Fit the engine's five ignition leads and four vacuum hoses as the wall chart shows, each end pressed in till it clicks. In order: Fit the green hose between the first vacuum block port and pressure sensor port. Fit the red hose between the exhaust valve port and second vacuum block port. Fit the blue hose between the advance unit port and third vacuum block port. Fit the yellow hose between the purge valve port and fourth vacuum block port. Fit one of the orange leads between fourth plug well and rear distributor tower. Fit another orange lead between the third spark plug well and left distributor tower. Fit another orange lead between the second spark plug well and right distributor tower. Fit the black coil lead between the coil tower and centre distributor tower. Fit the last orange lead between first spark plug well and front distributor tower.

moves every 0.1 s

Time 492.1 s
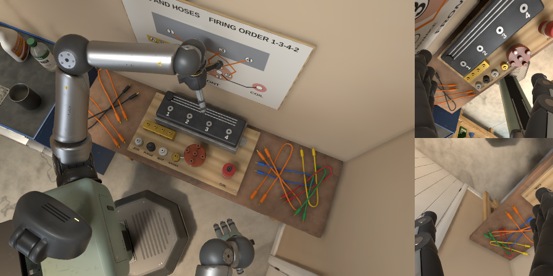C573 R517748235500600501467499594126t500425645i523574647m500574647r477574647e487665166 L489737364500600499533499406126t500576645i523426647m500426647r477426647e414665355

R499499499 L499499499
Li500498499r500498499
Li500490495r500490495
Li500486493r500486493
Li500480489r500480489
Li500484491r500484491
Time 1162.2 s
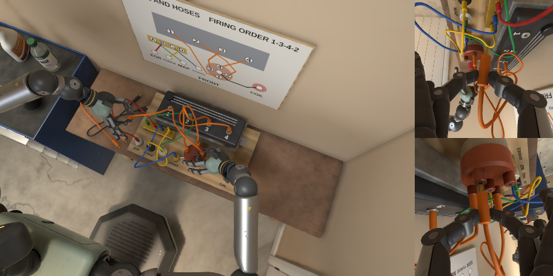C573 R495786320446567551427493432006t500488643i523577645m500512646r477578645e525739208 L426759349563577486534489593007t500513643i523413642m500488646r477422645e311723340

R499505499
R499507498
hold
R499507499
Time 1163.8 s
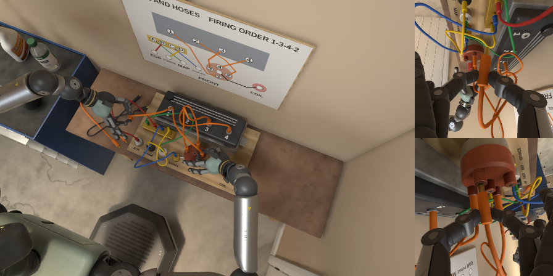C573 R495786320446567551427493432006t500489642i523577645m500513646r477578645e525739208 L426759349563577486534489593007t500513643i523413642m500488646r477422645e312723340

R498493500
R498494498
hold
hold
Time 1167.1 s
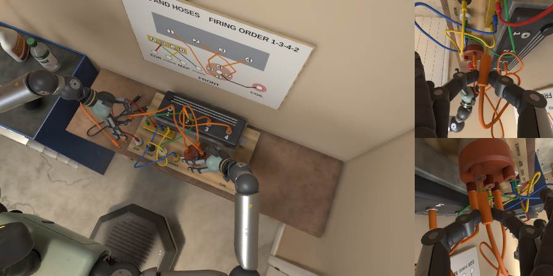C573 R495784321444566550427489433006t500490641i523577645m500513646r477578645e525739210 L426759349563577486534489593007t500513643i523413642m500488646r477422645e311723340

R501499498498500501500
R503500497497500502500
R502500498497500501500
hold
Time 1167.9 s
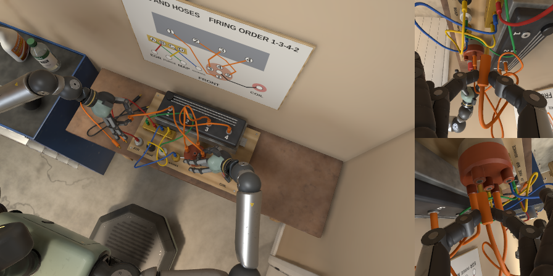C573 R496784320443567548427486433006t500490641i523577645m500513646r477578645e525739211 L426759348563577486534489593007t500513643i523413642m500488646r477422645e311723340

hold
R498501499498500497500
R497502499496500495500
R497502499496500496500
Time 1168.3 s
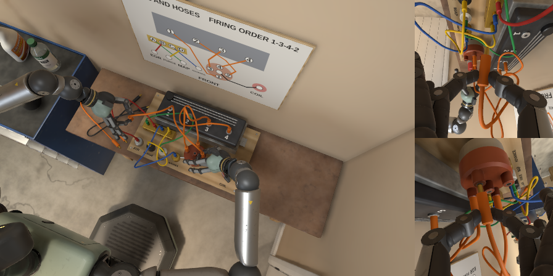C573 R495785320446571545427486433006t500490641i523577645m500513646r477578645e525739213 L426759348563577486534489593007t500513643i523413642m500488646r477422645e311723340

R498504499
R499505499500500500500
R499507498t500533477m500445448
hold
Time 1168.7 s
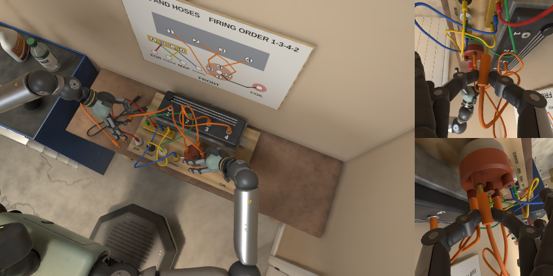C573 R495786320446571545427487433006t500490641i523577645m500513646r477578645e525739214 L426759348563577486534489593007t500513643i523413642m500488646r477422645e311723340

hold
hold
hold
R499509498
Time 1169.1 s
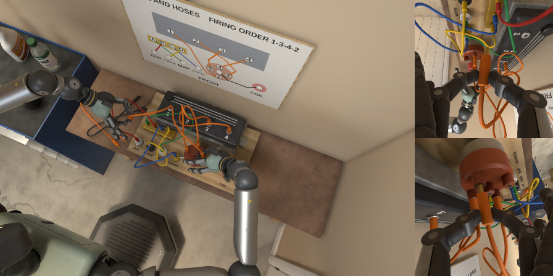C573 R495786320446571545427487433006t500490641i523577645m500513646r477578645e525739214 L426759348563577486534489593007t500513643i523413642m500488646r477422645e311723340

R499512498
R500512498
hold
hold
hold
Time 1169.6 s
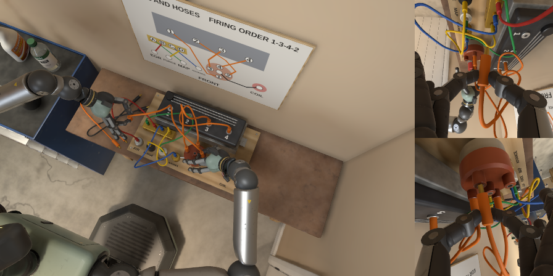C573 R495786321446571545427487433006t500490641i523577645m500514646r477578645e524739214 L425759348563577486534489593007t500513643i523413642m500488646r477422645e311723340

R500503498
R499495499
R498490500
R498487500
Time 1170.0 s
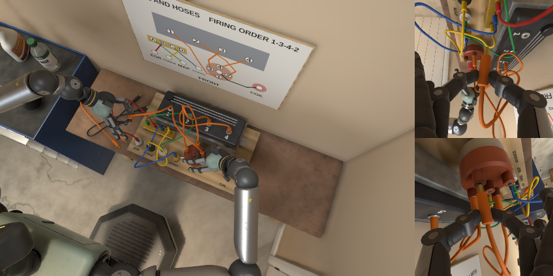C573 R495785321446572544426486434006t500490641i523577645m500513646r477578645e525739215 L426759349563577486534489593007t500513643i523413642m500488646r477422645e312723340

R498490499
hold
hold
hold
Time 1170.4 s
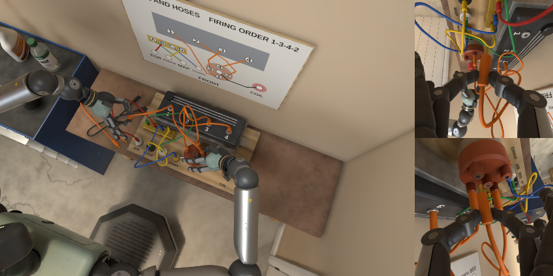C573 R495782321446572545426486434006t500490641i523577645m500513646r477578645e525738215 L426759348563577486534489593007t500513643i523413642m500488646r477422645e311723340

R499500499 L499500499
hold
hold
hold
R499500499
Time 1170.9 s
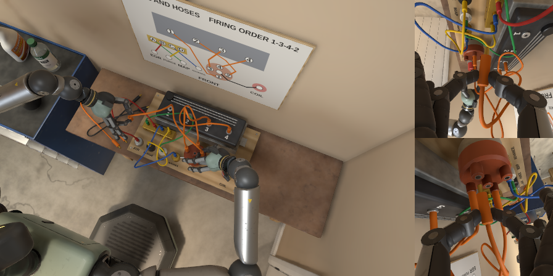C573 R495783320446572545427486434006t500490641i523577645m500513646r477578645e525738215 L426759348563577486534489593007t500513643i523413642m500488646r477422645e311723340

hold
hold
hold
R498502500
R497504500
